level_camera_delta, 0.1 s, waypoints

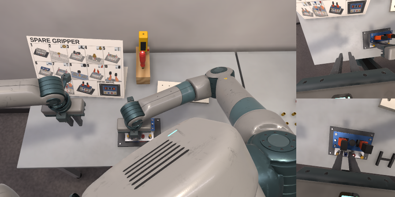R -46 995 307, 0 100 0, 100 0 2, 22. L -270 843 314, 0 100 1, 100 0 2, 23. Base. Camera 1053, 1 90 44, 100 -1 0

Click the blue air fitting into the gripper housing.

R500498500501501500500 L500500500499498500500 B500500500
